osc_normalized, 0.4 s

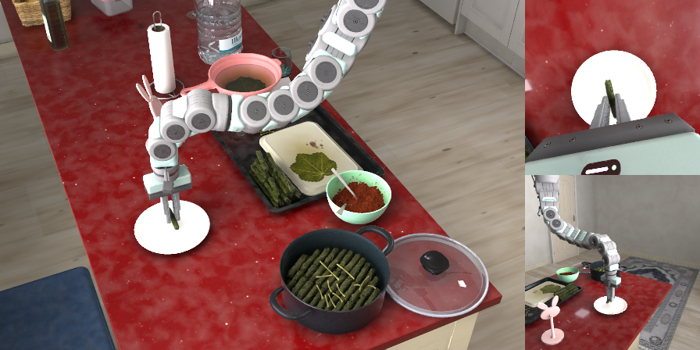R 606 163 55, 0 0 -100, 92 38 0, 13. Base. Camera 375 1473 1335, 0 -75 -66, -100 1 -1

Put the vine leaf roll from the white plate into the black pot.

[-0.271, 0.162, 0.423, 0.006, -0.006, -0.003, 0.79, 0.000, 0.000, 0.000]
